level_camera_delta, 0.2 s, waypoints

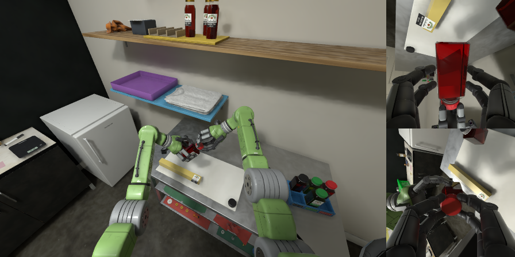R 40 540 507, -72 70 -3, 70 72 5, 20, tips 19 -16 145, 18 20 146, -18 20 145, -18 -17 146. L -10 587 504, 72 67 19, -15 -12 98, 59, tips 19 38 147, 18 -37 146, -18 -36 146, -18 38 147. Base. Camera 830, 0 65 76, 100 0 0

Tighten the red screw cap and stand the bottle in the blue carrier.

R500499500500500500485t499520490i502471487m502469484r502527487 L500500500500500500506t500502500i500496500m500496500r500503500 B500500500
